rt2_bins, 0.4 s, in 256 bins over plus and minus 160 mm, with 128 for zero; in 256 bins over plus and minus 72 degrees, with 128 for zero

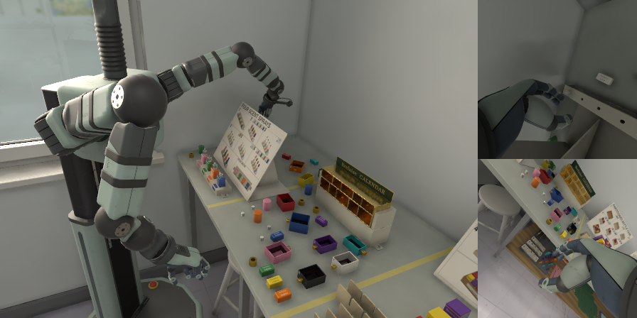R 384 -238 100, 0 -1 -100, 74 68 -1, 48, tips 13 9 105, 20 69 105, 6 70 105, -8 33 55. L 300 674 168, -15 -30 -94, 46 -87 20, 29, tips 12 -18 104, 20 -60 105, 5 -60 105, -8 -34 55. Base. Camera 678 -715 708, -30 84 -46, 94 35 2

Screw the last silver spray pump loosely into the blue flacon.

0 128 128 128 128 128 128 102 128 128 128 128 128 128 128 128 128 128 128 128 96 155 97 151 119 170 164 128 128 128 128 128 128 128 128 128 128 128 128 128 128 128
